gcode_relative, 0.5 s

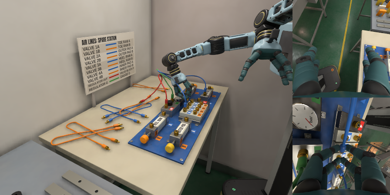R 522 -138 97, -42 29 -86, -84 22 49, 9, tips 19 -9 130, 19 16 131, -19 4 130, -19 -7 130. L 346 202 311, 22 60 -77, 94 -35 0, 112, tips 19 66 131, 19 -66 131, -19 -66 131, -19 66 131. Base. Camera 731 776 495, 1 -92 -40, -100 -1 -2

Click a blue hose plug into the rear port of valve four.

T1 G91 G1 X-5.5 Y1.2 Z7.2 A-9.7 B-1.8 C8.8 S0.0
